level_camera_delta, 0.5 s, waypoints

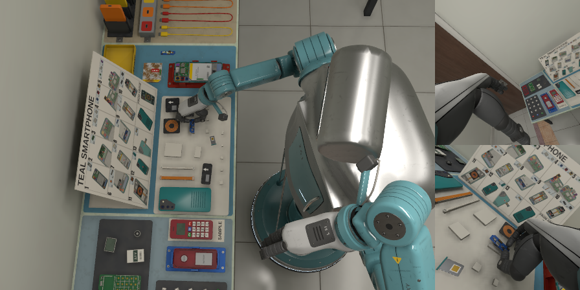R -137 1452 568, 0 99 -12, -100 0 -3, 3, tips 18 33 106, 18 60 108, 6 43 67. L 111 813 100, 0 100 0, 97 0 24, 96, tips 15 12 123, 21 -106 124, 4 -106 125. Base. Camera 2296, -3 95 32, 100 4 0

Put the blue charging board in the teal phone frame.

R500494501500500500497t500504498i501497498m500501497 L500500500
